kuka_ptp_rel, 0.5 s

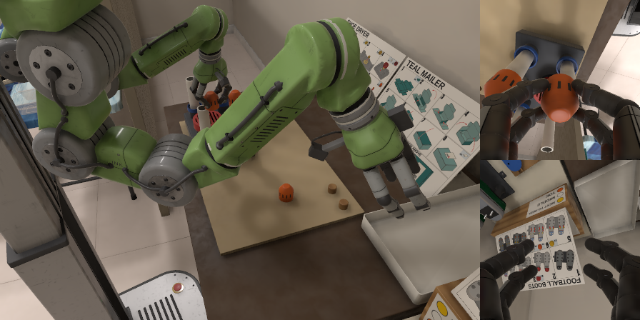R joints 39 -22 83 79 131 133 41, 447 -492 438, 44 -36 -82, 62 78 0, 60, tips 18 -38 147, 18 38 147, -18 38 147, -18 -38 147. L joints -14 -40 89 65 52 -155 76, 410 174 273, 1 23 -97, -100 -3 -1, 25, tips 19 20 145, 18 -20 146, -18 -19 145, -18 19 145. Torso joints 806. Base. Camera 64 -731 839, 33 69 -65, 88 -47 -6

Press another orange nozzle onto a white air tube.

R: PTP_REL {A1 -0.06, A2 0.37, A3 0.56, A4 -0.58, A5 -0.50, A6 0.66, A7 -0.42}
R: GRIP(60.2)
L: PTP_REL {A1 6.66, A2 -3.32, A3 -1.38, A4 5.26, A5 2.30, A6 -2.23, A7 2.65}
L: GRIP(10.0)
L: SET_thumb({thumb_x 0.4, thumb_y 7.1, thumb_z 5.1})
L: SET_index({index_x 0.0, index_y -9.0, index_z 9.0})
L: SET_middle({middle_x 0.0, middle_y -9.2, middle_z 8.0})
L: SET_ring({ring_x 0.0, ring_y 9.9, ring_z 8.9})
SET_torso({t1 -3.8})
